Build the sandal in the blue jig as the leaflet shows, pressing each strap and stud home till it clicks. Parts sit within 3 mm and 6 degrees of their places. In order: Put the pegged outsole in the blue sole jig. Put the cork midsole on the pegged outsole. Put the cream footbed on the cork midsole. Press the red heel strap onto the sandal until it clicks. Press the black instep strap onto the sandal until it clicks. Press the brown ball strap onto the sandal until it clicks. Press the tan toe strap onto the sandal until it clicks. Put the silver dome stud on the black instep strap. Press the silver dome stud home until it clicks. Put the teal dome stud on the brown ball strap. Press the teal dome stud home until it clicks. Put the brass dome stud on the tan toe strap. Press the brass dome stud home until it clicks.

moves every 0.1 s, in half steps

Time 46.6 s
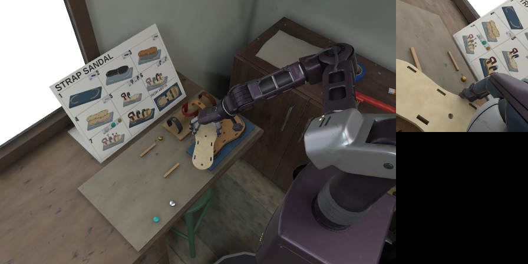C554 R514719404498600498402498518073t513498605i520582606m505586605r491535547l482535543e596644407

R545510523502542499500
R544510524502542499500
R544510524502542499500
R542510521502540499500
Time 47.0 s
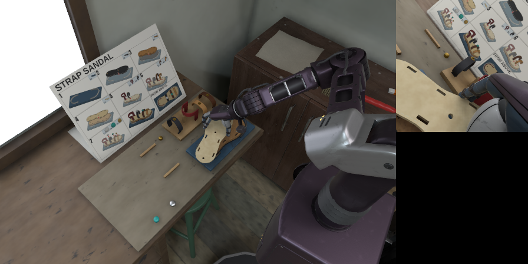C554 R522721408498600499409499542073t513498605i520582606m505586605r491535547l482535543e603645404

R538510519502536499500
R531510516502530499500
R525510513502526499500
R517508508502520499500
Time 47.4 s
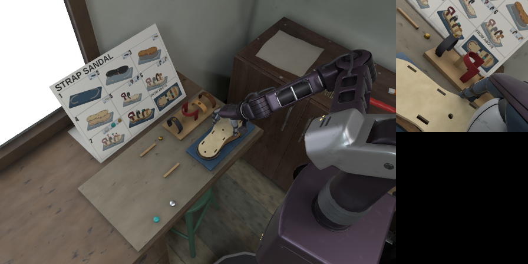C554 R529723412499600500421499562073t513498605i520582606m505586605r491535547l482535543e607645403

R510508505501514497500
R504506502
R500504500500502500500
hold
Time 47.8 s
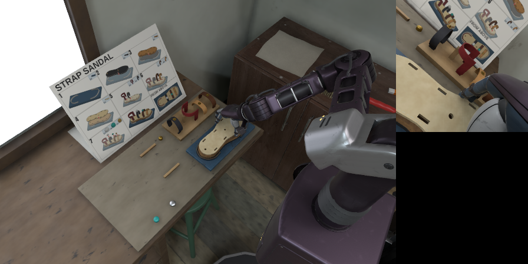C554 R531724414499600501427499568073t513498605i520582606m505586605r491535547l482535543e606646403

hold
hold
R498500497498502501500
R500502496498502504500
R500506496494502506500
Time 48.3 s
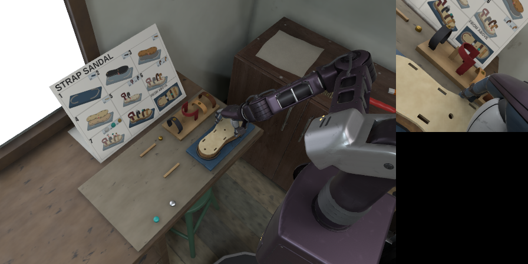C554 R531725413498600500428499569073t513498605i520582606m505586605r491535547l482535543e606646403

R500506496493502507500
R498508497494502506500i498493501m501487500r500501500
R498510497
R498512497
